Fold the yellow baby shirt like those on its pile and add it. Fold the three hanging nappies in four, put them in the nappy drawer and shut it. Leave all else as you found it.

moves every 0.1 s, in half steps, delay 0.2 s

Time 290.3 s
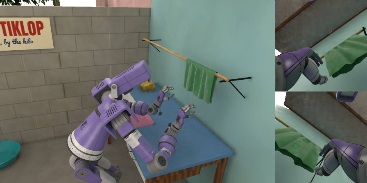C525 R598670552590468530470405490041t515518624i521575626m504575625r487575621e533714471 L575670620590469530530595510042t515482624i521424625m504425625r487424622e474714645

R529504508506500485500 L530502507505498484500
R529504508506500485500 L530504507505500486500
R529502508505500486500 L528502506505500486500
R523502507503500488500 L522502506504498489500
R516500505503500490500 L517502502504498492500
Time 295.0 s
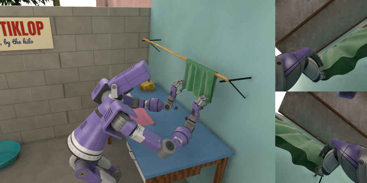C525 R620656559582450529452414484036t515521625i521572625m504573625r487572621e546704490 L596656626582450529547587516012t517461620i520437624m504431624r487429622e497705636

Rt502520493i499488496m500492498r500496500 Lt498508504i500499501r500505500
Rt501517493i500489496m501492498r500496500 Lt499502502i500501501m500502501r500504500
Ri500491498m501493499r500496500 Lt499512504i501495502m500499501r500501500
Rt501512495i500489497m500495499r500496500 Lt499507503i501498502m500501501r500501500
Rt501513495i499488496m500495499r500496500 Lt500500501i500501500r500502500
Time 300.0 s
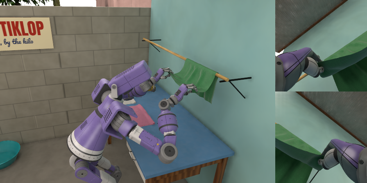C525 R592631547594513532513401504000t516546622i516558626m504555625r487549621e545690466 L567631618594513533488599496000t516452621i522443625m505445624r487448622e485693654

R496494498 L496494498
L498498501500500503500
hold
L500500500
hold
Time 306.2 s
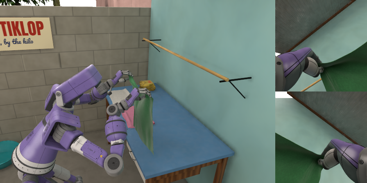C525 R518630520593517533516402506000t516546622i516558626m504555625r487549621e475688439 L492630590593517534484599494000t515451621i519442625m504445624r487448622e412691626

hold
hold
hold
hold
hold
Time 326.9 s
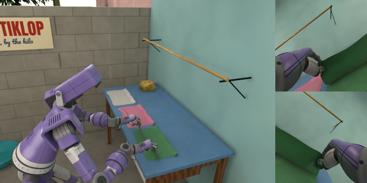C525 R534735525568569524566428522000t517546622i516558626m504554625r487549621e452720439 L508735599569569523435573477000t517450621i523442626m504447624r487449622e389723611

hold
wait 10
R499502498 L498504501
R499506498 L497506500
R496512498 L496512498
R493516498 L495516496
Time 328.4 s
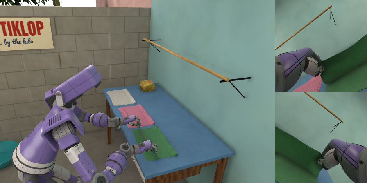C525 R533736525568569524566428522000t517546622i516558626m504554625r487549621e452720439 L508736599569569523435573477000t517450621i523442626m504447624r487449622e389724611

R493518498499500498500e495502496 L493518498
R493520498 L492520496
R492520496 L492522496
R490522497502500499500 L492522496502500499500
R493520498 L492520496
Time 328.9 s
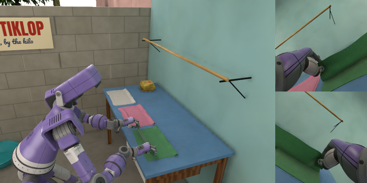C525 R531741524569569523565428523000t517546622i516558626m504554625r487549621e450721439 L506741598569569523435572477000t517450621i523442626m504447624r487449622e387725610

R493518498 L493518498
R496512498 L496512498
R496508498 L497508500
hold
L500502500
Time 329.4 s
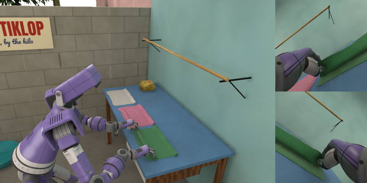C525 R530745523569568524565427522000t517546622i516558626m504554625r487549621e447723439 L504745597569568524435573478000t517450621i523442626m504447624r487449622e384728607

hold
L500500500
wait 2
Rt502522488
Rt501514493i504484493m500496497r500504500 Lt501489494i497514494m501502498r500497500
Rt499497500i504497498m500504500r500511501 Lt499507501i497502498m500494500r500492500
Rt498485503i503506500m500510501r500515501 Lt498520503i498495499m500489501r501491500
Rt496482503i501507500m500511501r500510500 Lt499522504i499494500m500488502r500492500
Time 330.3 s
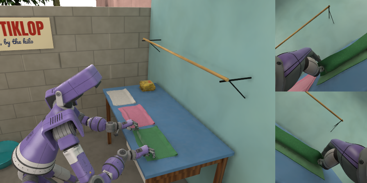C525 R529745523569568524565427522000t518545621i519558626m504554624r487552621e447723439 L504746597569568524435573478000t516450621i522442626m504447624r487447622e384728607

Rt498486502m500507500r500506499 Lt499517502i500494500r500493500
Rt499495501m500502500 Lt500506501i500497500m500498500
Rr500501500 Lt500501500r500497500
Rt500501500 Lt500499500
L500498500
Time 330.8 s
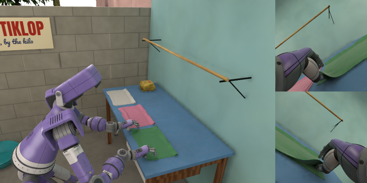C525 R530745523569568524565427522022t515528625i521565626m504565625r487565621e447723439 L504745597569568524435573478022t515472624i521435625m504435625r488436622e384728607

R501498502
L500496500
R500496500 L500496500
R500496500500498500500 L501496502
L501496502500498500500
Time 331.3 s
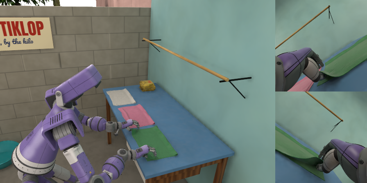C525 R530745523569568524565427522021t515529624i521565626m504565625r487565622e447723439 L504745597569568524435573478021t515471624i521435625m504435625r488435622e384728607

R500498500 L500496500
R500496500
R493496498 L493498498
R486498495t500499500 L486496495
R475498491 L475496491e483496511
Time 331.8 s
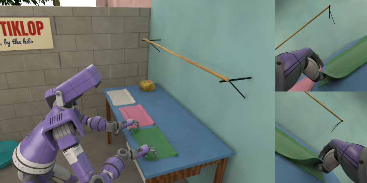C525 R529744523569568524564427523021t515529624i521565626m504565625r487565622e447723438 L504744597569568524436573477021t515471624i521435625m504435625r488435622e384728607

R469496489r500501500 L467498487t500501500r500499500
R463498485 L463498485
R463496485i500501500m500501500e484494477 L462496487m500499500
R466496488e488492481 L466496488
R470494490t500498500i500502500m500502500r500502500e488494484 L471494489t500501500i500498500m500498500r500498500
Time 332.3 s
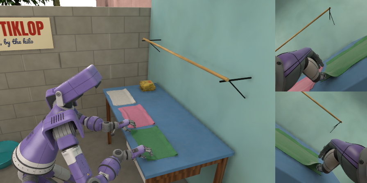C525 R522743521569568524564427523022t515528624i521565626m504565625r487566622e444723434 L496743594569568524436573477022t515472624i521435625m504435625r488434622e379727609

R477488493e492494486 L478486492
R484478495t500498500i500502500m500502500r500502500e499492486 L482478493500502500500t500503500i500497500m500498500r500498500
R485464494500498500500e504486482 L485464497t500502500
R485452494500496500500t501498500i500502500m500502500r500502500e508480481 L486452495500504500500t500503500i500497500m500497500r500498500
R488442494500496500500m500502500e513476480 L486442495r500498500
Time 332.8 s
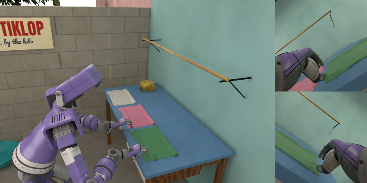C525 R515739518569568524564427523027t514526624i521568626m504568625r487568622e441721429 L489739592569568524435573478027t515474624i521432625m504432625r487432622e373726611

R489440496500496500500t500498500i500502500r500502500e515474483 L488440497500504500500t500503500i500498500m500497500r500497500
R490444497500496500500t500498500i500502500m500502500r500502500e516476485 L490446497500504500500
R492450496500496500500t500498500i500502500m500502500e515478486 L492450496500504500500t500502500i500498500m500498500r500497500
R493464498t500497500i500502500m500502500r500502500e511484491 L495462496
R496474498t500498500 L497474500500502500500r500499500
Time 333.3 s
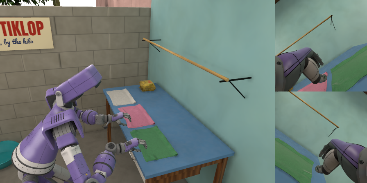C525 R511723517568568527563427526033t515523624i521571626m504571625r487571622e445713424 L486723591570568521435573480034t515478624i521429625m504428625r487428622e373719618

Rm500501500 L498488501
R500496500
hold
hold
hold
B500501499
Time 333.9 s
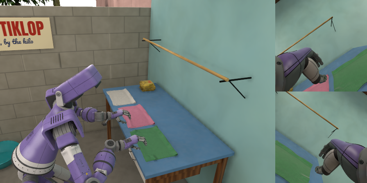C525 R511720517568568527563427526036t515521624i521572626m504572625r487573622e446712423 L485719591570568520434573481035t515478624i521428625m504428625r487427622e374718619

B500504496
L500500500 B500507493
B500509491
B500511488
B500514485
B500517483
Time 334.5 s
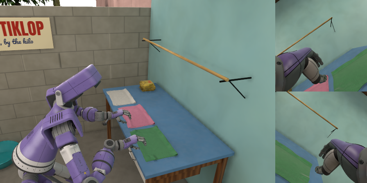C525 R510720517568568526564427524036t515521624i521572626m504572625r487573622e442712425 L486719591571568519434573483035t515478624i521428625m504428625r487427622e376718623

B500519481
B501521478
B501523475
B500525473
B500527472
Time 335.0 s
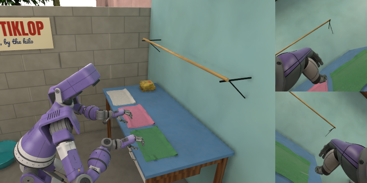C525 R506720516570568520566427519036t515521624i521572626m504572625r487573622e432712430 L489719592572568513433573488035t515478624i521428625m504428625r487427622e381718633

B501530470
R501500502 B501531468
B501533465
B501534464
B501536463
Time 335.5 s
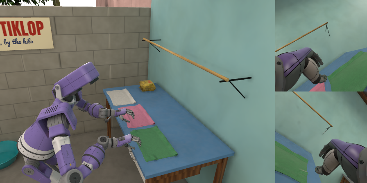C525 R502720516572568512567427511036t515521624i521572626m504572625r487573622e418712439 L493719594573568505432573496035t515478624i521428625m504428625r487427622e391718646

B500537462
L500500500 B501538460
B501538459
B501539458
B501540459
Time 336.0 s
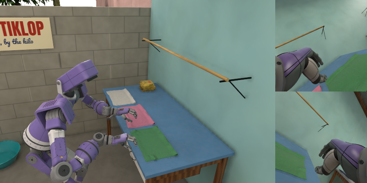C525 R496719517573568502568427502036t515521624i521572626m504572625r487573622e405712450 L497719595573568495432573505035t515478624i521428625m504428625r487427622e402718659

B501540459
B501541458
B501540458
B501540457
B501539458
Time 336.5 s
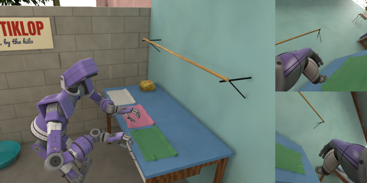C525 R489720519572568490568427490036t515521624i521572626m504572625r487573622e386712470 L504719595571568482434573516035t515478624i521428625m504428625r487427622e422718676

B501540459
B501538461
B501537461
B501536462
B501535463
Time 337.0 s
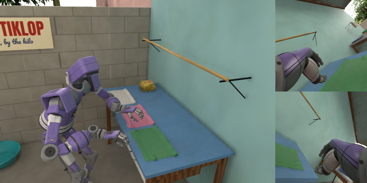C525 R483720521570568479565427480036t515521624i521572626m504572625r487573622e373712489 L509719595567568472437573526035t515478624i521428625m504428625r487427622e441718687

B501534464
B501532466
B501531468
B500530470
B500527472
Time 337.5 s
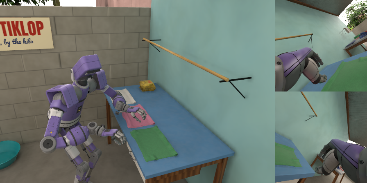C525 R478720524567568470562427472036t515521624i521572626m504572625r487573622e367712504 L514719593563568464441573534035t515478624i521428625m504428625r487427622e456718693

B500525474
B501523475
B500521478
B500519480
B500516483
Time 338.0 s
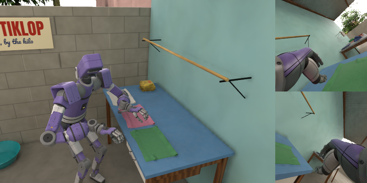C525 R475720526563568464559427466036t515521624i521572626m504572625r487573622e362712518 L517719592559568457444573540035t515478624i521428625m504428625r487427622e470718697

B500514485
B500511488
B500509491
B500506494
B500503497
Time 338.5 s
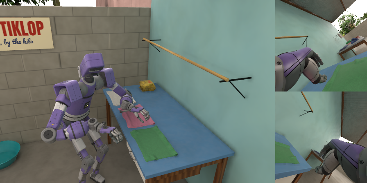C525 R473720528561568460557427463036t515521624i521572626m504572625r487573622e359712527 L519719591557568454447573543035t515478624i521428625m504428625r487427622e479718699

hold
hold
hold
hold
R500506503500498500500
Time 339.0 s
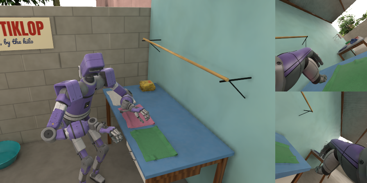C525 R473720528561568460557427462036t515521624i521572626m504572625r487573622e359712529 L519719591557568454447573543035t515478624i521428625m504428625r487427622e480718699

R498514504500496500500
R496524508499492498500
R497532512499488498500
R495542514499484496500
R495548516499482496500
R495552519499480496500
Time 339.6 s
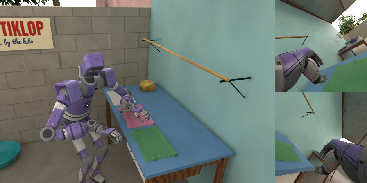C525 R473725531564567464559426467036t515521624i521572626m504573625r487573622e355712530 L519719591557568454447573543035t515478624i521428625m504428625r487427622e480718699

R495554519499480496500e480504513
R495556519499480496500e484508515
R496554521498480494500e486514521
R497550520498480494500e488520524
R498548517498480494500e493520523
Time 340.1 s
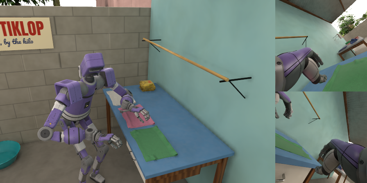C525 R472738535572564474560423478036t515521624i521572626m504573625r487573622e350714534 L519719591557568454447573543035t515478624i521428625m504428625r487427622e480718699

R501542514498482494500e499520521
R501542514499484493500e507514512
R505540516500484490500
R506542518500482487500
R507542519501480484500
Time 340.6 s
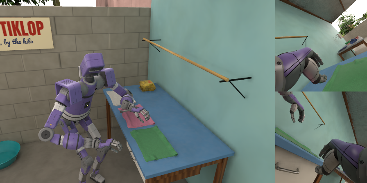C525 R472751540579559486558419490036t515521624i521572626m504573625r487573622e349719539 L519719591557568454447573543035t515478624i521428625m504428625r487427622e480718699

R509544521501480484500
R510540520501480484500
R510540520501482484500
R512538521502482486500e564504488
R510534520502484486500e583490476
